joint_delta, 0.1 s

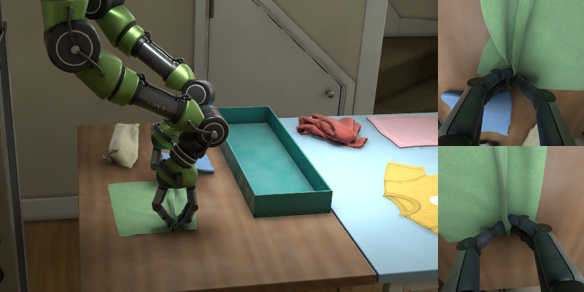R joints -7 -3 65 4 -100 6, 311 -189 18, 3 0 -100, 100 1 3, 5, tips 0 -18 145, 12 3 147, -12 5 147. L joints -32 8 50 20 -94 27, 317 26 18, 0 0 -100, -100 0 0, 0, tips 0 6 146, 12 -5 147, -12 -10 146. Torso joints 835. Base. Camera 127 -1543 788, 18 90 -39, 98 -18 4

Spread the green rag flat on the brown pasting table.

R501500495500505499496t500506499i500497498m500496497 L500502495500503499500t500485493i500511495m500510496 B500500500
